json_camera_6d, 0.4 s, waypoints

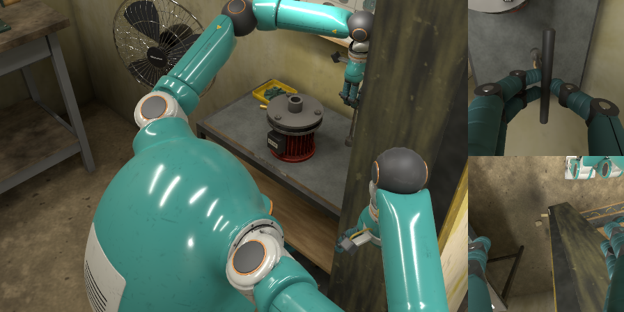R 238 198 856, 3 75 66, -53 -55 64, 126, tips 0 -75 146, 12 74 147, -12 74 147. L 334 -150 1352, 14 66 74, 70 -59 40, 6, tips 0 12 145, 12 -11 146, -12 -11 146. Base. Camera 1024, -3 -75 -66
{"right": {"position": [0.238, 0.198, 0.856], "rotation": [-0.848, 0.371, -0.379, -0.530, -0.551, 0.645], "gripper": 0.126, "thumb": [0.000, -0.075, 0.146], "index": [0.012, 0.074, 0.147], "middle": [-0.012, 0.074, 0.147]}, "left": {"position": [0.334, -0.150, 1.352], "rotation": [-0.699, -0.464, 0.544, 0.702, -0.591, 0.398], "gripper": 0.006, "thumb": [0.000, 0.012, 0.145], "index": [0.012, -0.011, 0.146], "middle": [-0.012, -0.011, 0.146]}, "base": [0.000, 0.000, 0.000]}

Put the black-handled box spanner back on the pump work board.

{"right": {"position": [0.239, 0.199, 0.856], "rotation": [-0.848, 0.371, -0.379, -0.530, -0.551, 0.645], "gripper": 0.126, "thumb": [0.000, -0.075, 0.146], "index": [0.012, 0.074, 0.147], "middle": [-0.012, 0.074, 0.147]}, "left": {"position": [0.365, -0.137, 1.348], "rotation": [-0.692, -0.465, 0.552, 0.707, -0.590, 0.390], "gripper": 0.000, "thumb": [0.000, -0.003, 0.138], "index": [0.012, 0.001, 0.141], "middle": [-0.012, 0.001, 0.141]}, "base": [0.000, 0.000, 0.000]}
